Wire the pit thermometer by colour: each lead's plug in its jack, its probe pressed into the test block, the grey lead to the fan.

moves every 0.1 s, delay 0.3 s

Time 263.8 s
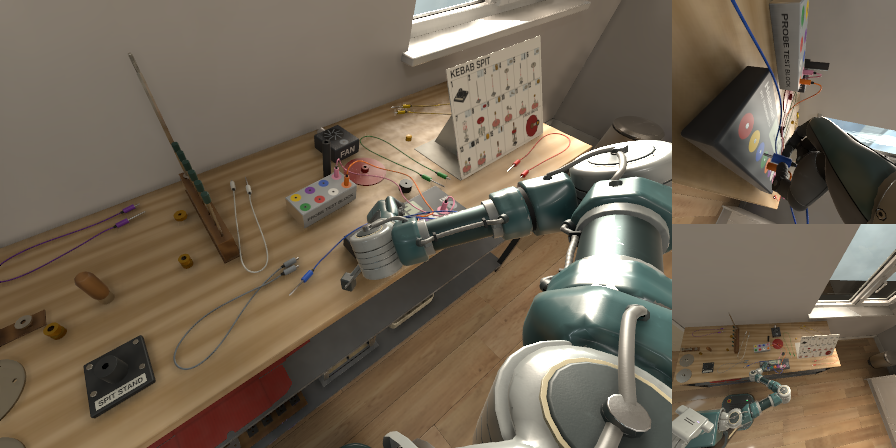C550 R532633360572559536455500590002t518534606i519556608m507545562r490544555l478542550e583564315

R500501498
R500501498
R499501498
R499502498
hold
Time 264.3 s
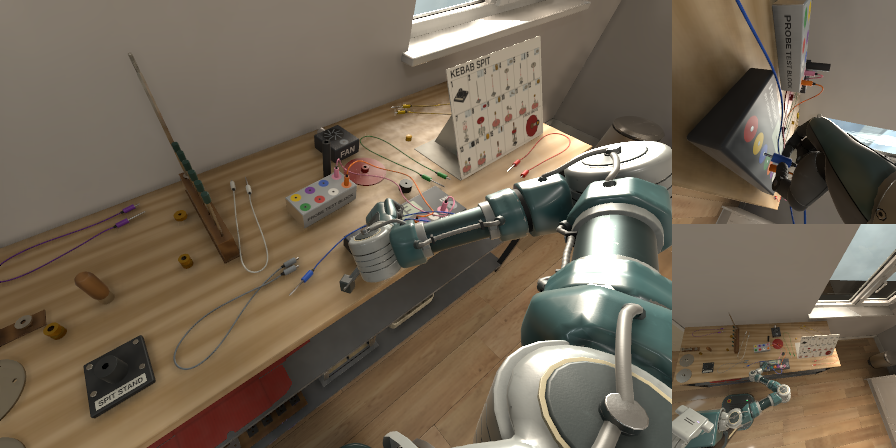C550 R532634360572559536455500590002t518534606i519556608m507545562r490544555l478542550e582565316

R500499499t501507497
Rt501508496i501492496
hold
hold
hold
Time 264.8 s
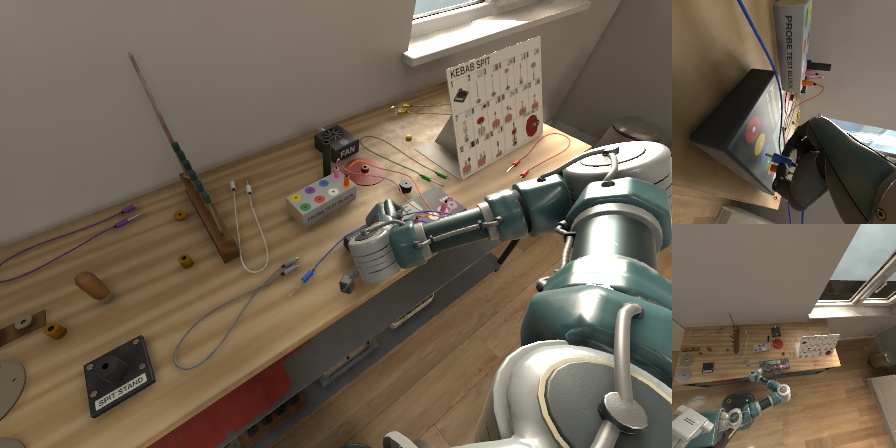C550 R532634360572559536455500590002t518534606i519556608m507545562r490544555l478542550e582565316

hold
Rt501507496i502493496
R499500498t500506497
R498500497
R497500496
R496500495t501508496i501492495m500500501
R496500495t501510495i501490494
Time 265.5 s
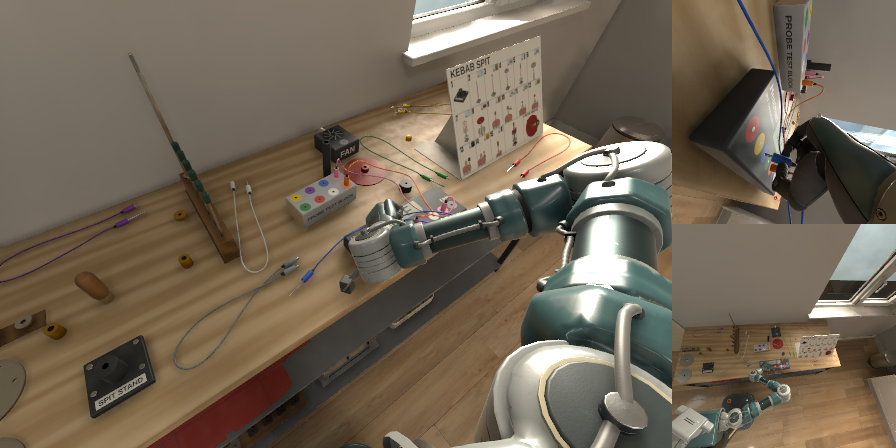C550 R532634360572559536455500590002t518534606i519556608m507545562r490544555l478542550e582565316

R496500495t501511494i501489493
R497501495t501513493i501487492
R497502496t502514492i501485490
hold
hold
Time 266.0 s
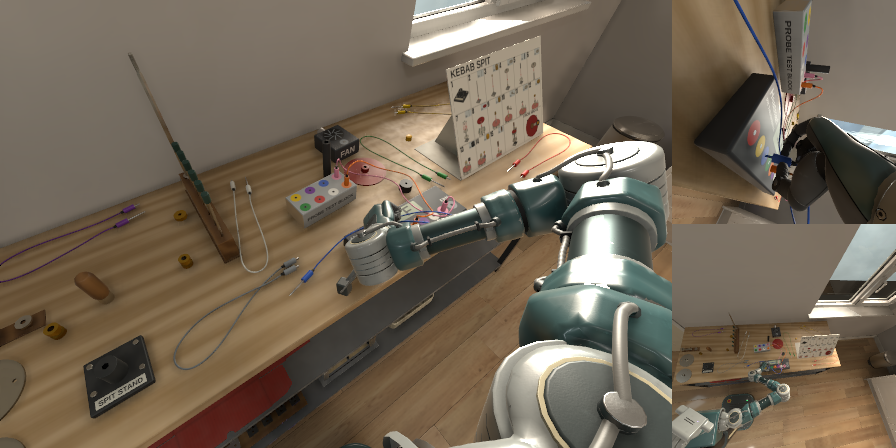C550 R531634359572559536456499590002t518534606i521556608m507545563r490544555l478542550e581565317

R500500498499500500500
hold
hold
hold
hold
